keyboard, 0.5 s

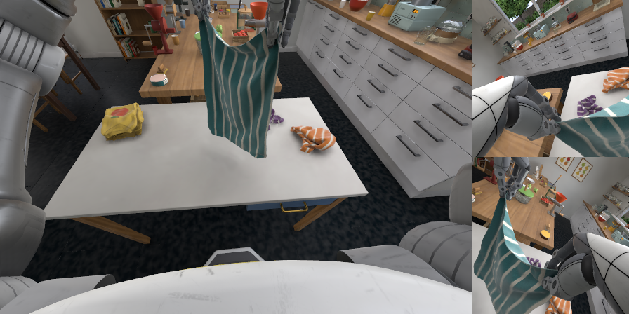R 76 117 397, -3 100 7, 18 -6 98, 0, tips 18 48 132, 26 61 135, 6 58 134, -11 54 131. L -94 108 584, 6 100 4, -71 7 -70, 0, tips 17 -44 135, 26 -56 136, 6 -53 136, -12 -51 131. Base. Camera 1411, 0 80 60, 100 0 0

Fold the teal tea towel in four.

R> a3 f8 s11 k2 e4 L> d46 f5 w25 k1 e9 j2
